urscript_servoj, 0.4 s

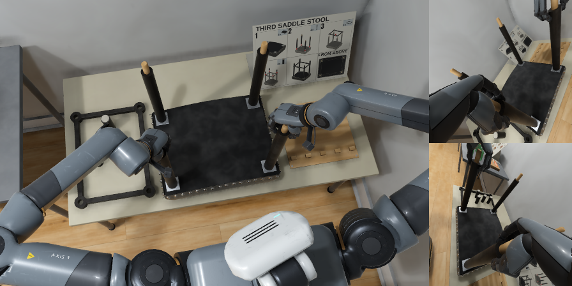R joints 112 89 -133 121 -77 26 172, 443 -184 462, -9 -8 -99, 71 70 -12, 30, tips 17 23 123, 26 71 125, 6 70 124, -14 65 121. L joints 82 94 -95 127 -103 39 -150, 441 184 461, -9 4 -100, -88 46 10, 31, tips 16 -22 123, 25 -69 125, 6 -70 124, -14 -63 121. Torso joints 686. Base. Camera 55 98 1550, 34 -6 -94, -19 -98 0
servoj([1.9510, 1.5603, -2.3161, 2.1074, -1.3372, 0.4509, 3.0048]) # right
rq_move(174) # right
set_thumb([0.017, 0.023, 0.123]) # right
set_index([0.026, 0.071, 0.125]) # right
set_middle([0.006, 0.070, 0.124]) # right
set_ring([-0.014, 0.065, 0.121]) # right
servoj([1.4277, 1.6469, -1.6511, 2.2082, -1.7984, 0.6841, -2.6261]) # left
rq_move(173) # left
set_thumb([0.016, -0.022, 0.123]) # left
set_index([0.025, -0.069, 0.125]) # left
set_middle([0.006, -0.070, 0.124]) # left
set_ring([-0.014, -0.063, 0.121]) # left
set_torso([0.686])
set_base([0.000, 0.000, 0.0000])

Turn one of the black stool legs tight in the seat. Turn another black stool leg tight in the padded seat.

servoj([1.9207, 1.5691, -2.2908, 2.1056, -1.2794, 0.4614, 2.8879]) # right
rq_move(208) # right
set_thumb([0.017, 0.022, 0.123]) # right
set_index([0.026, 0.072, 0.125]) # right
set_middle([0.006, 0.071, 0.124]) # right
set_ring([-0.015, 0.065, 0.121]) # right
servoj([1.4333, 1.6496, -1.6401, 2.2261, -1.8369, 0.7141, -2.5363]) # left
rq_move(209) # left
set_index([0.025, -0.070, 0.125]) # left
set_middle([0.006, -0.071, 0.124]) # left
set_base([0.000, 0.000, -0.0002])
